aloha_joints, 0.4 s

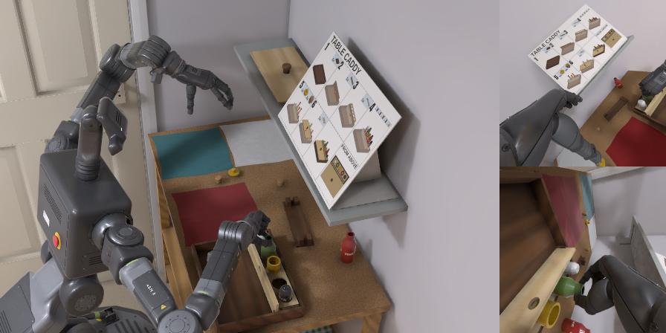R joints 86 92 -62 132 89 -44 -46, 469 -306 111, 66 -18 -73, 27 96 1, 9, tips 15 30 124, 15 62 125, 6 45 62, -10 43 56, -22 42 51. L joints 137 26 -65 96 -88 84 -137, 450 -11 392, 20 -16 -97, -77 58 -26, 96, tips 15 12 123, 21 -106 124, 4 -106 125, -13 -107 122, -28 -104 102. Torso joints 146. Base. Camera -270 -1378 1468, 41 65 -64, 86 -52 2
[2.391, 0.445, -1.140, 1.677, -1.534, 1.469, -2.384, 1.00, 0.015, 0.012, 0.123, 0.021, -0.106, 0.124, 0.004, -0.106, 0.125, -0.013, -0.107, 0.122, -0.028, -0.104, 0.102, 1.505, 1.612, -1.088, 2.301, 1.548, -0.764, -0.803, 0.09, 0.015, 0.030, 0.124, 0.015, 0.062, 0.125, 0.006, 0.045, 0.062, -0.010, 0.043, 0.056, -0.022, 0.042, 0.051, 0.146, 0.000, 0.000, 0.000]

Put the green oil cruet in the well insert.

[2.391, 0.445, -1.141, 1.677, -1.534, 1.469, -2.384, 1.00, 0.015, 0.012, 0.123, 0.021, -0.106, 0.124, 0.004, -0.106, 0.125, -0.013, -0.107, 0.122, -0.028, -0.104, 0.102, 1.505, 1.611, -1.088, 2.300, 1.548, -0.764, -0.804, 0.13, 0.015, 0.027, 0.124, 0.015, 0.065, 0.125, 0.006, 0.045, 0.063, -0.010, 0.044, 0.056, -0.021, 0.041, 0.052, 0.146, 0.000, 0.000, 0.001]
